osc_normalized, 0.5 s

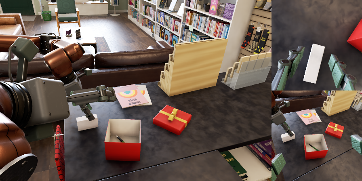R 492 -288 375, 48 69 -54, 87 -34 35, 138. L 519 63 87, 34 2 -94, 4 -100 -1, 60. Camera 491 -662 632, 27 81 -52, 95 -30 3

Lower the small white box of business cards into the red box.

[0.000, 0.000, 0.000, 0.000, 0.000, 0.000, -1.00, -0.008, 0.000, -0.160, -0.007, 0.002, -0.007, 0.27]
